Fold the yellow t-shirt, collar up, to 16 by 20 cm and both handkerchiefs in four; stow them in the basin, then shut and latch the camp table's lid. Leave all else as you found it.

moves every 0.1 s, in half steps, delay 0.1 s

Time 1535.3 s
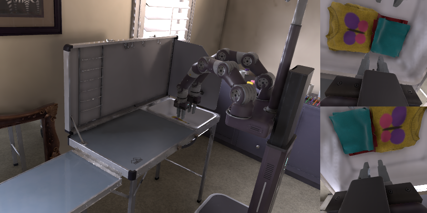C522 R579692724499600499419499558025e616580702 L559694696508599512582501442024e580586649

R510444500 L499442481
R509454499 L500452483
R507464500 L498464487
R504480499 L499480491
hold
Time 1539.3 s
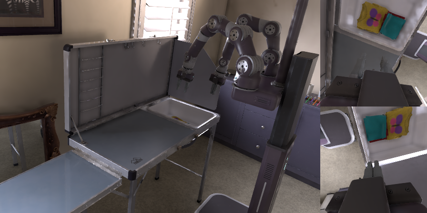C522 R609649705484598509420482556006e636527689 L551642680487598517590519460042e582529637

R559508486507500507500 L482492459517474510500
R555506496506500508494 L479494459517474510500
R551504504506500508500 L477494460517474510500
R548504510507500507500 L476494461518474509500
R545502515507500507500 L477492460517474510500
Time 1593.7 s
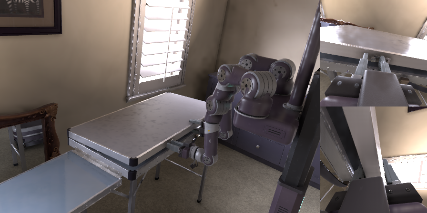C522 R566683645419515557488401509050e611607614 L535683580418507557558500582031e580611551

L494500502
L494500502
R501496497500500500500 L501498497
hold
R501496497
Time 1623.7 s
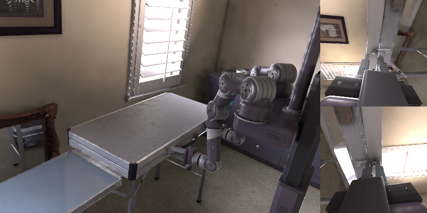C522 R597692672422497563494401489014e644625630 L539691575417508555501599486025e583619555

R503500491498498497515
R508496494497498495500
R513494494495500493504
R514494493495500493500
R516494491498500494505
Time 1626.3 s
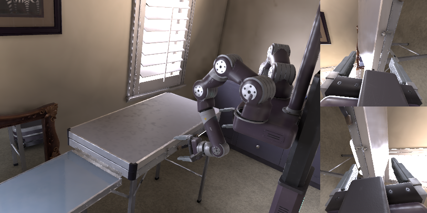C522 R619672662422539549466408519094e667582643 L543673555428540557530592474094e558591546

hold
hold
hold
hold
hold
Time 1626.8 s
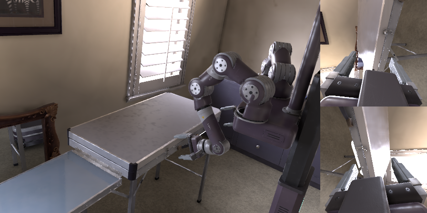C522 R619671662422541547465409520094e667581643 L543671554429541558531591474094e557590545

L499500496
L498500497
hold
hold
hold
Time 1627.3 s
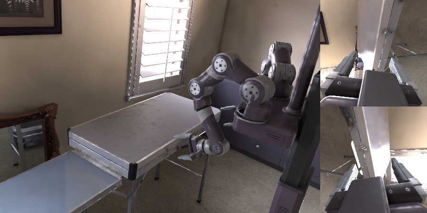C522 R619671662422540547465409520094e667581643 L543671554429541558531591474094e557590545

hold
hold
hold
hold
hold
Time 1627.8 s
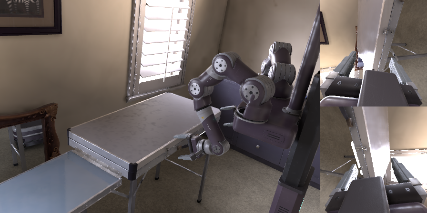C522 R619671662422540547465409520094e667581643 L543671554429541558531591474094e557590545

hold
hold
hold
hold
hold
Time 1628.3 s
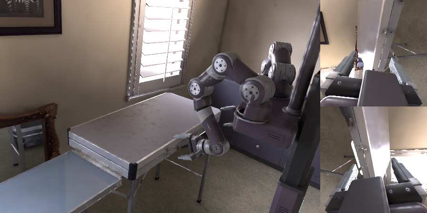C522 R619671662422540547465409520094e667581643 L543671554429541558531591474094e557590545

done
